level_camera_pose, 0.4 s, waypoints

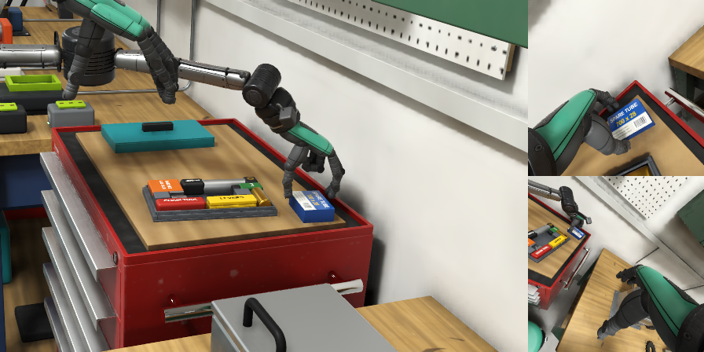R -163 254 939, 0 100 0, 96 0 28, 96, tips 15 -12 123, 21 106 124, 4 106 125, -13 107 122, -28 104 102. L 125 520 1321, 0 100 0, -96 0 -27, 66, tips 15 -6 125, 24 -87 125, 7 -87 125, -10 -41 66, -22 -39 59. Base. Camera 570, 3 35 94, 100 -8 0
R459563485500600500596500528096t500500500i500500500m500500500r500500500l500500500 L531630580500600500404500473066t500500500i500500500m500500500r500500500l500500500 B500500500

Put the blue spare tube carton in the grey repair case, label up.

L531632580500600500404500473064t500497500i500502500m500502500l501500500
